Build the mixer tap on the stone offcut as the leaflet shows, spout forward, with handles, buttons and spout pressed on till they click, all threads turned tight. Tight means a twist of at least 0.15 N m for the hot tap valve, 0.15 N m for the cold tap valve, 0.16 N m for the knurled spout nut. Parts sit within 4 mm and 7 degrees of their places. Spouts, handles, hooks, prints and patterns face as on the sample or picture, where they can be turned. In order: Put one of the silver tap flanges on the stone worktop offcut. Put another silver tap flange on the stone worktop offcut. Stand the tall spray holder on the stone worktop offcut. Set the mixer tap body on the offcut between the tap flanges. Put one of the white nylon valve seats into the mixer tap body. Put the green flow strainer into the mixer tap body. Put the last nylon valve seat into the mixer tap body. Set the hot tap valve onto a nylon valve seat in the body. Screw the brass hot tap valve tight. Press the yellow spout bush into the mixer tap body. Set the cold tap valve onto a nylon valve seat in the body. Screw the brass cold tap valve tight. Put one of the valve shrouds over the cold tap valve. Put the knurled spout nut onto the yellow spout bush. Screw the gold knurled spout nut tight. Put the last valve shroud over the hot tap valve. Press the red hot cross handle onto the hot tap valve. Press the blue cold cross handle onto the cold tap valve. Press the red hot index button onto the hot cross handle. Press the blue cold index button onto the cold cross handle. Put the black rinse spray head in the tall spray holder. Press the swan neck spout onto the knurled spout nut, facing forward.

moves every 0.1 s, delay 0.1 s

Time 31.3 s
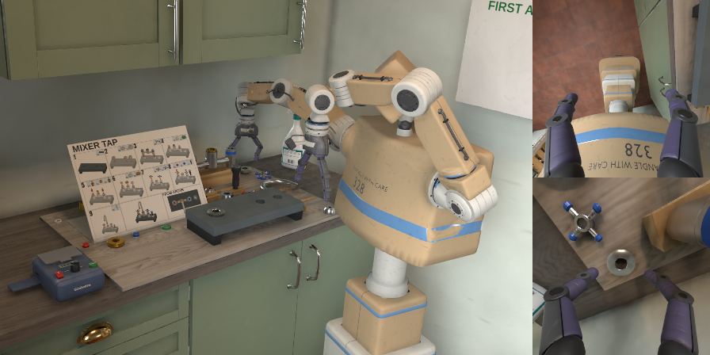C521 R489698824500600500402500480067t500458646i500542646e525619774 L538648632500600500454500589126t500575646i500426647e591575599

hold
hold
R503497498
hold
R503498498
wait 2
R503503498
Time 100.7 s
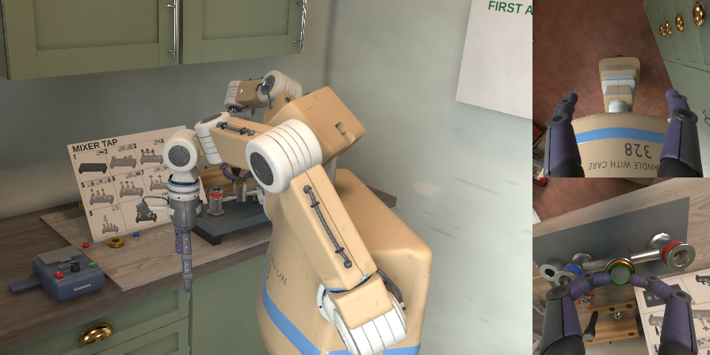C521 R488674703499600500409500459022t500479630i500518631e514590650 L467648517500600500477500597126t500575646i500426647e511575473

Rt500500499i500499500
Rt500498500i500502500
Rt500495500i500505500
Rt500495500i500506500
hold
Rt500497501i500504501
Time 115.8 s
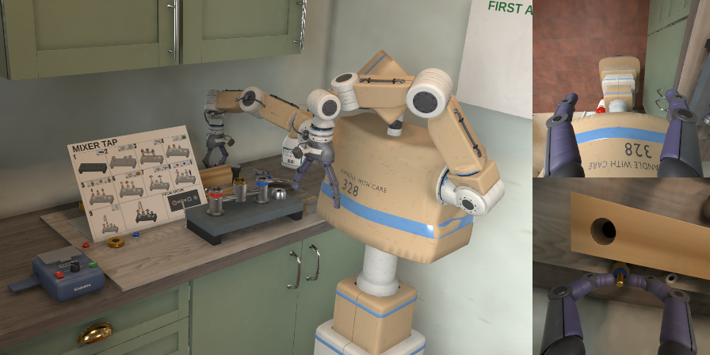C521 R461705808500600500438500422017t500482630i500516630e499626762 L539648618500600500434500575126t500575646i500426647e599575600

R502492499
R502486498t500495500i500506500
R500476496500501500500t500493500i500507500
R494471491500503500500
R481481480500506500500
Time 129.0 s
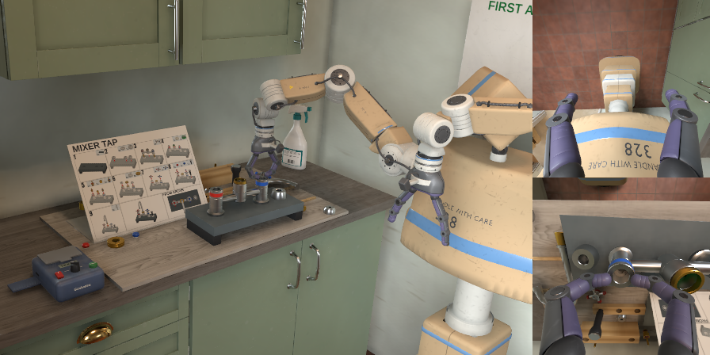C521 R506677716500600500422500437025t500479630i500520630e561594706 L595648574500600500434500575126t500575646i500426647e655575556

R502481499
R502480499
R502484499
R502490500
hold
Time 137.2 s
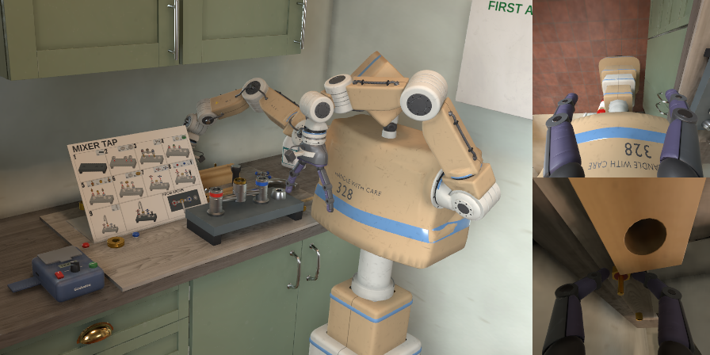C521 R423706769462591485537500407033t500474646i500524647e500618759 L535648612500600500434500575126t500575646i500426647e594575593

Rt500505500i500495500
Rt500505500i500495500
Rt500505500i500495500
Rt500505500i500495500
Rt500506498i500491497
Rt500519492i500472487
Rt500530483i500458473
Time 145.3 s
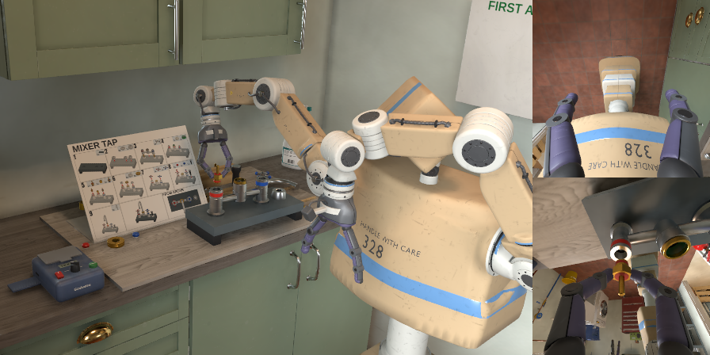C521 R471665689517591463591500541018t500483645i500518646e511596666 L541648528500600500434500575126t500575646i500426647e600575510

R502500500
R501502500
R501504499
R501504499
R501504499
R501504499
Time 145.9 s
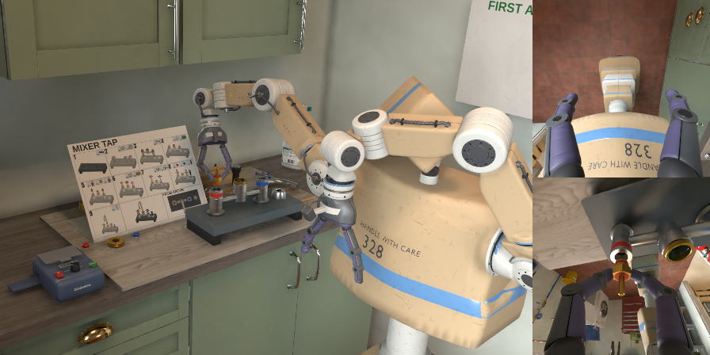C521 R471667689517591463591500541018t500483645i500518646e511596667 L541648529500600500434500575126t500575646i500426647e600575510

R502504499
R502504500
R502504500
R502504500
R502504499
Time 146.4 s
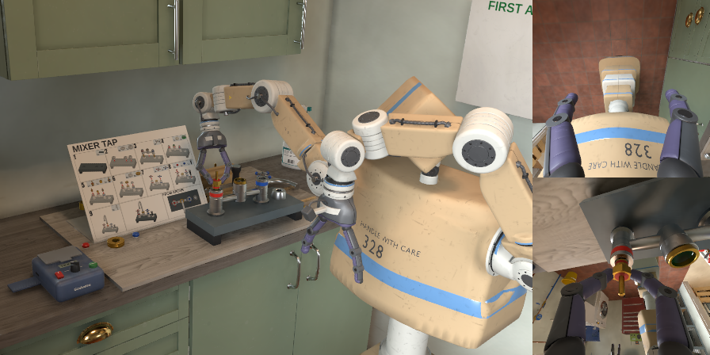C521 R470670689517591463591500541018t500483645i500518646e510598667 L541648529500600500434500575126t500575646i500426647e600575510

R502504499
R502503500t500531483i500453467
R502502500
R502501500
hold
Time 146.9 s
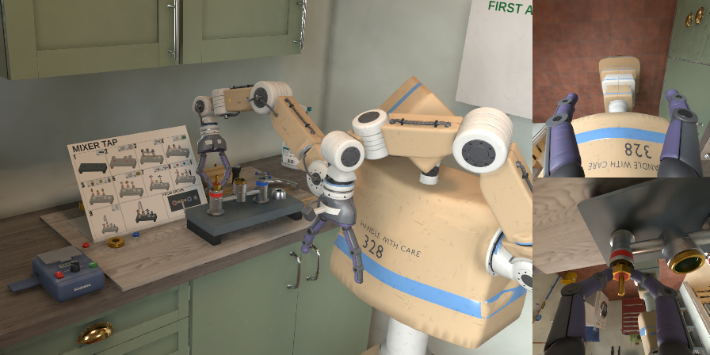C521 R470673688517591463591500541018t500483645i500518646e510598667 L541648528500600500434500575126t500575646i500426647e600575510

R502498500
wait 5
Rt500530484i500455470
Rt500515494i500475489
Rt500499500i500500501
R502498499t500498500i500502500
Rt500497500i500504500
Rt500495500i500506500
Rt500494500i500506500
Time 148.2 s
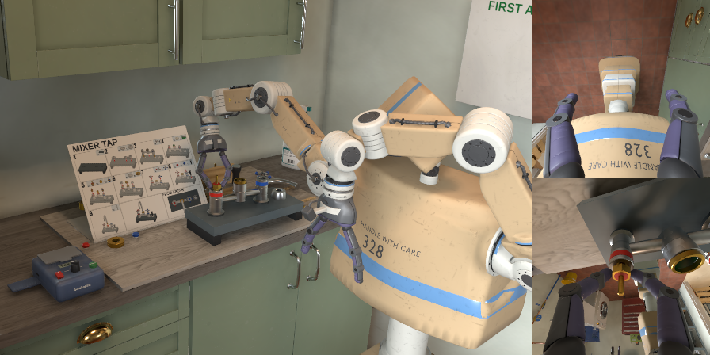C521 R470673688517591463591500541026t500479646i500521646e510598667 L541648529500600500434500575126t500575646i500426647e600575510

Rt500496500i500504500
R502498500i500501500
R502498500502500501500
R502498499504500502500
R503498498509500504500
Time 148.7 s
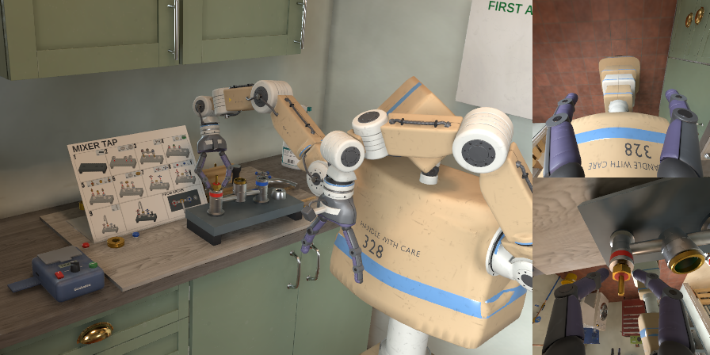C521 R470672689516592464591500541035t500474646i500525647e510597667 L541648529500600500434500575126t500575646i500426647e600575510

R503498497515500507500
R504497497519500509500
R504496497519500509500
R501498498516500508500e506479476
R501499500510500505500e515489497
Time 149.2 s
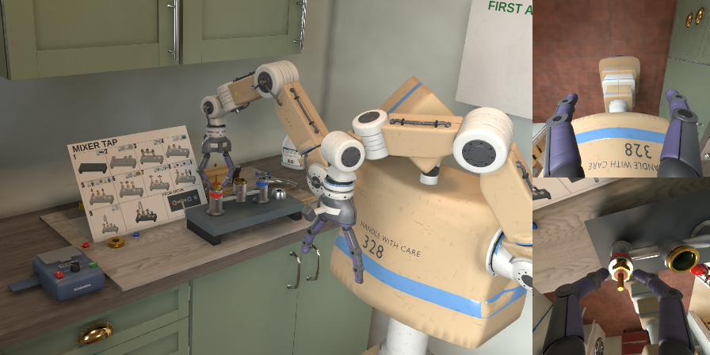C521 R471672688503600493591500541035t500474646i500525647e512582652 L541648528500600500434500575126t500575646i500426647e600575510

R503498501506488503500e514495506
R503498500503469501500
R502498499501457500500e497500497
R501498498500453500500e497502500
R501498499500453500500e498502501
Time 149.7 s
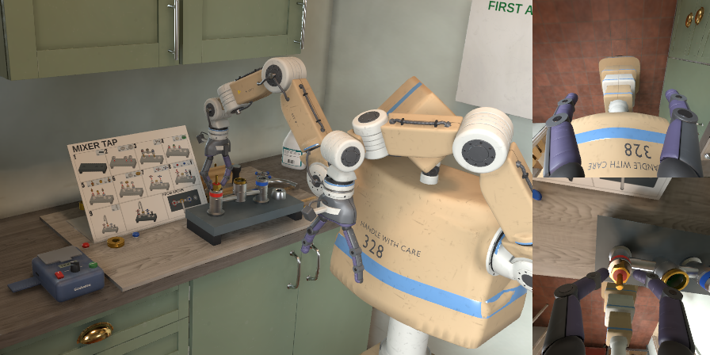C521 R471672688500600500563500578035t500474646i500525647e516578650 L541648528500600500434500575126t500575646i500426647e600575510

R502498500500454500500i500499500e498502501
R502498500500466500500t500511500i500489500
R502498500500484500500
Rt500501500i500497499
R502499500t500509496i500484493
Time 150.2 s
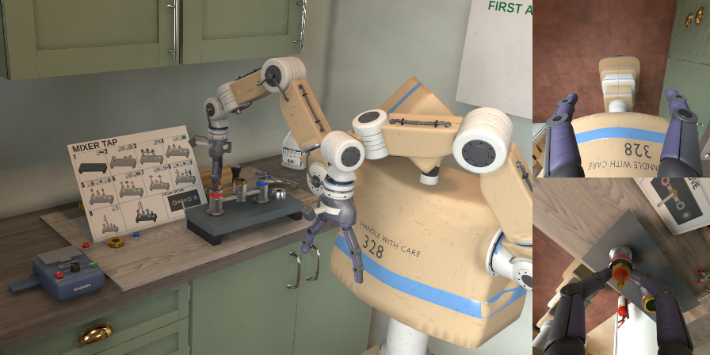C521 R471672688500600500510500600022t500480647i500519647e516578650 L541648528500600500434500575126t500575646i500426647e600575510

Rt500522489i500467482
Rt500532482i500456471
hold
Rt500532482i500457471
Ri500456471
Rt500531483
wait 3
R502497500
hold
hold
R502497500500522500500
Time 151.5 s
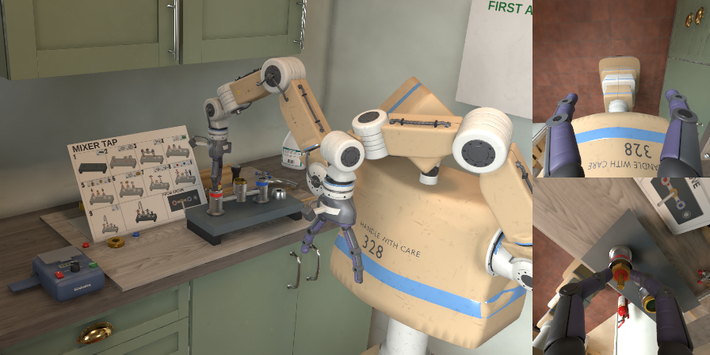C521 R471673688500600500510500599019t500481645i500517645e516579650 L541648529500600500434500575126t500575646i500426647e600575510

R501497500500543500500
R501498500500551501500
R502499500500551501500
R502498500500552500500
R501498500499552500500
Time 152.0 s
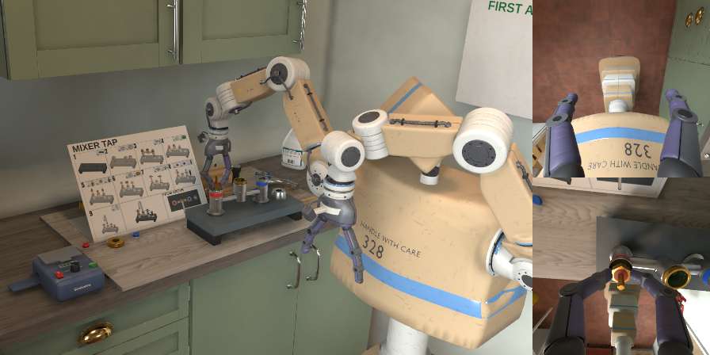C521 R471672688499600500579500561019t500481645i500517645e519579653 L541648528500600500434500575126t500575646i500426647e600575510

R501499500500551500500
R502499500500552500500
R502498500500553500500
R502498500500552500500
R502498500500552500500
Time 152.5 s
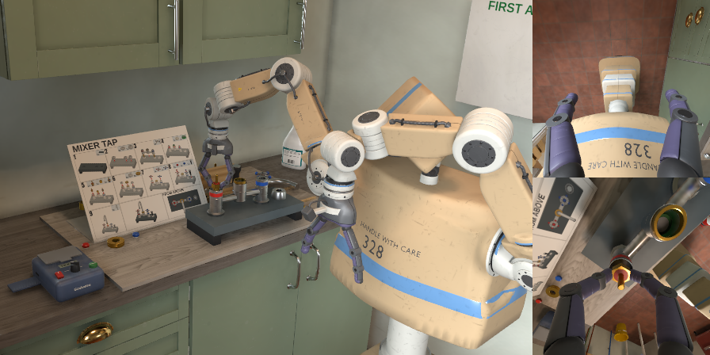C521 R471672688500600500595500469019t500482645i500517645e522582659 L541648528500600500434500575126t500575646i500426647e600575510

R502498501500552500500
R502499501500552500500
R502499500500551500500
R502499500500552500500
R502498500500552500500
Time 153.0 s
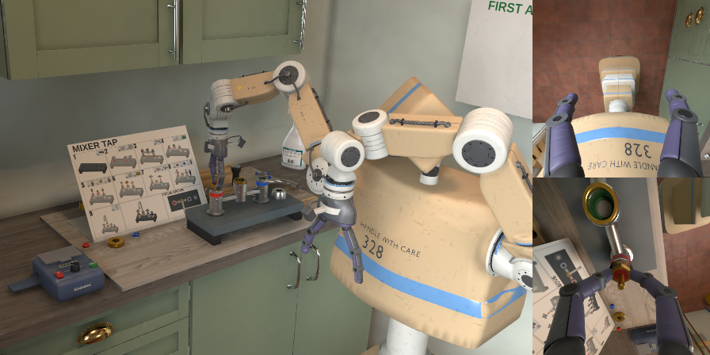C521 R471672688500600500527500404019t500482645i500517645e523586665 L541648528500600500434500575126t500575646i500426647e600575510

R502498500500552500500
R502499500500553500500
R502499500499552500500
R502499500499552500500
R502498500500552500500e497505503
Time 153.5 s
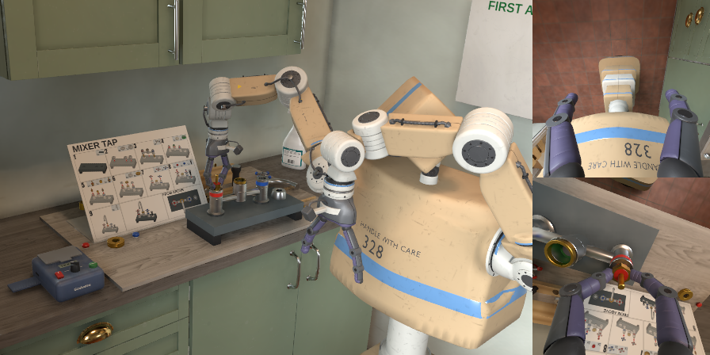C521 R471672688500600500435500424019t500482645i500517645e524591670 L541648528500600500434500575126t500575646i500426647e600575510

R502498500500552500500e498500499
R502498500500552500500e498499498
R502498499500553500500
R502498499500552500500e497502500
R502498500500548500500t500524489i500465481e498499498
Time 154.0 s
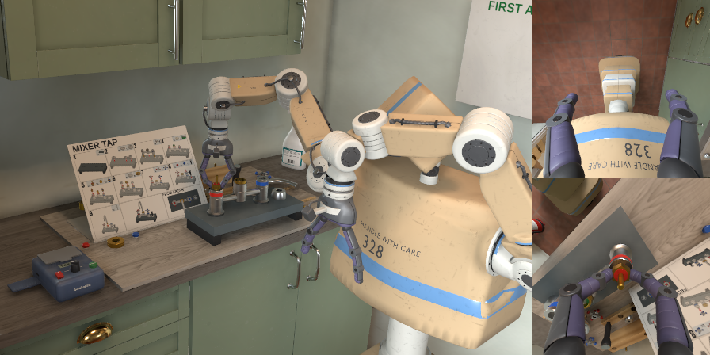C521 R471673688500600500401500511019t500481645i500517645e524593672 L541648528500600500434500575126t500575646i500426647e600575510

R502497500500530500500t500509497i500487495
R502497499500511500500t500499500i500501500
Rt500497500i500503500
Rt500496500i500504500
Ri500502500
